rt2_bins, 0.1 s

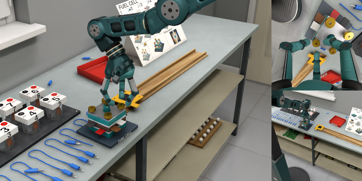R 524 87 119, 1 -1 -100, 100 3 1, 40, tips 0 -29 152, 25 14 152, -25 14 152. Base. Camera -171 933 744, 53 -70 -48, -80 -60 0

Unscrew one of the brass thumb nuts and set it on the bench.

0 128 128 127 129 127 86 186 128 128 128 128 128 128 128 128 128 128 128 128
